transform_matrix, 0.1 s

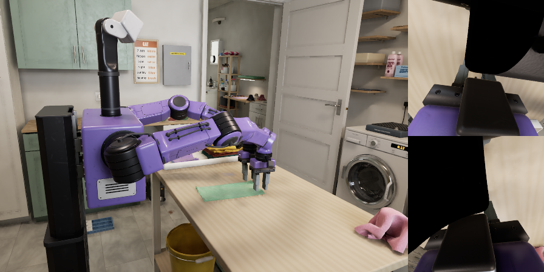R 626 -42 870, 0 1 -100, 100 -8 0, 32. L 635 63 871, -1 -10 -99, -100 8 0, 32. Base. Camera -8 -959 1357, 37 90 -24, 93 -37 2
right matrix: 0.077 0.997 -0.003 0.626 0.997 -0.077 0.015 -0.042 0.015 -0.005 -1.000 0.870; gripper: 0.032
left matrix: -0.084 -0.996 -0.009 0.635 -0.991 0.084 -0.103 0.063 0.103 0.000 -0.995 0.871; gripper: 0.032
base: 0.000 0.000 0.000

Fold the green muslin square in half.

right matrix: 0.078 0.997 -0.003 0.628 0.997 -0.078 0.015 -0.044 0.015 -0.004 -1.000 0.859
left matrix: -0.083 -0.997 -0.008 0.640 -0.991 0.084 -0.103 0.065 0.103 -0.001 -0.995 0.860
